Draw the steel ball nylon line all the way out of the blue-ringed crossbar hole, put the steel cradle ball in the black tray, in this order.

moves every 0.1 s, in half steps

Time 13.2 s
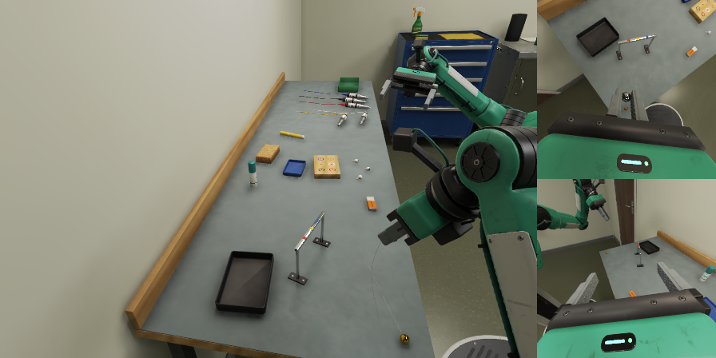C532 R587582465448530420415490552110e690619492 L541594343471585544583500556016e569611253

hold
hold
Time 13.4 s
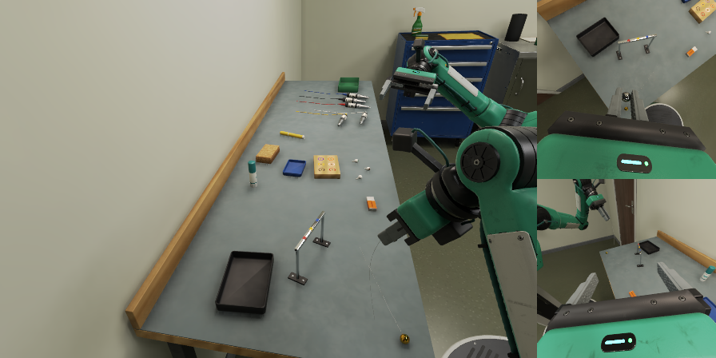C532 R587582465448530420415490552110e690619492 L541594343471585544583500556016e569611253

hold
hold
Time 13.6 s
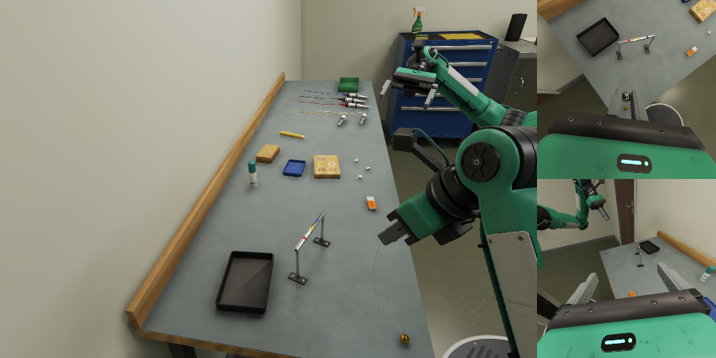C532 R587582465448530420415490552110e690619492 L541594343471585544583500556016e569611253

hold
hold
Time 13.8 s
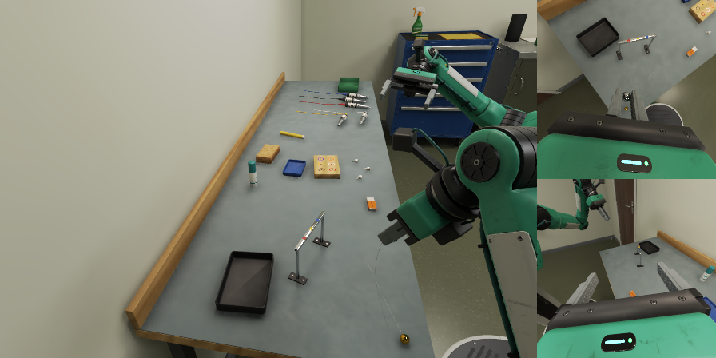C532 R587582465448530420415490552110e690619492 L541594343471585544583500556016e569611253

hold
hold
